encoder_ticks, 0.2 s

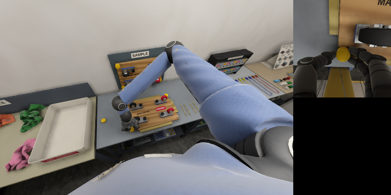R joints 84 9 -121 122 -67 -22 -73, 443 44 41, 1 -2 -100, 6 -100 2, 30, tips 0 -26 176, 15 27 177, -15 26 178. Torso joints 848. Camera 130 -19 856, 60 -13 -79, -22 -98 0
2999,2151,677,3430,1285,1799,1216,30,0,-26,176,15,27,177,-15,26,178,848

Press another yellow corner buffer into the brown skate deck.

2998,2151,677,3429,1285,1799,1215,32,0,-28,176,15,28,177,-15,28,178,848
